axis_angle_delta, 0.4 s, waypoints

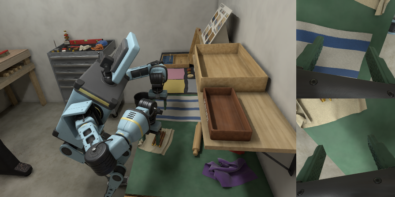R 418 -263 114, 0 0 -100, 94 -35 0, 70. L 432 46 111, 1 1 -100, -99 12 -1, 70. Base. Camera 566 -1022 833, -16 84 -52, 99 13 -8

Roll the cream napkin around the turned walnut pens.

right position: 1.4 0.4 -2.0; rotation: -0.03 0.03 1.00 1.4; gripper: 5.2
left position: 2.0 -2.4 -1.8; rotation: -0.08 -0.08 0.99 0.1; gripper: 5.3
